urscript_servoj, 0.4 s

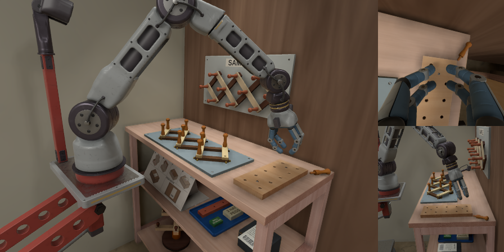R joints 43 33 96 4 32 42, 786 -449 92, 27 -20 -94, 1 -98 21, 21, tips 18 -18 147, 18 18 147, -18 19 146, -18 -18 147. Torso joints 375. Base. Camera 18 -700 371, 69 67 -28, 70 -71 2
servoj([0.7546, 0.5675, 1.6745, 0.0709, 0.5587, 0.7253])
rq_move(213)
set_thumb([0.018, -0.018, 0.147])
set_index([0.018, 0.018, 0.147])
set_middle([-0.018, 0.019, 0.146])
set_ring([-0.018, -0.018, 0.147])
set_torso([0.375])
set_base([0.000, 0.000, 0.0000])

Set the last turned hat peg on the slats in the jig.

servoj([0.7888, 0.7718, 1.3788, 0.1320, 0.5186, 1.1532])
set_middle([-0.018, 0.018, 0.147])
